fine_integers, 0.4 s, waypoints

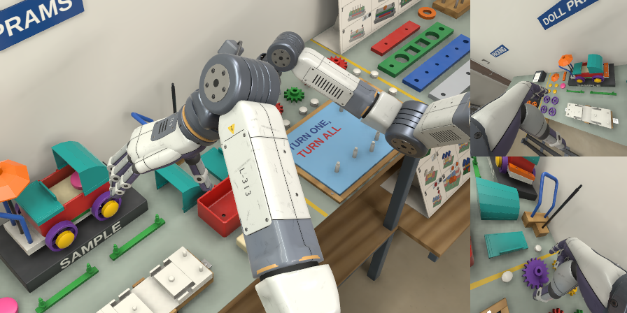R 564 -517 62, 0 0 -100, 100 -2 0, 59, tips 15 -3 124, 15 97 125, 6 44 75, -10 40 66, -22 39 60. L 625 -2 420, 0 0 -100, -100 0 0, 96, tips 15 12 123, 21 -106 124, 4 -106 125, -13 -107 122, -28 -104 102. Base. Camera 484 548 1074, 5 -68 -73, -100 -9 1
56390,-51678,6159,22392,22024,16,5865,1513,-340,12428,1534,9678,12521,586,4372,7455,-975,4037,6594,-2171,3910,5999,62494,-179,41960,22217,-22204,-1,9600,1511,1198,12309,2107,-10567,12423,400,-10621,12529,-1251,-10688,12155,-2813,-10440,10220,0,0,0

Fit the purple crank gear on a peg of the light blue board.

56407,-51742,687,22392,22022,18,5854,1532,-355,12407,1538,9698,12518,588,4373,7466,-979,4061,6560,-2155,3912,6011,62482,-202,41966,22221,-22201,-4,9600,1511,1198,12309,2107,-10567,12423,400,-10621,12529,-1251,-10688,12155,-2813,-10440,10220,5,3,-2
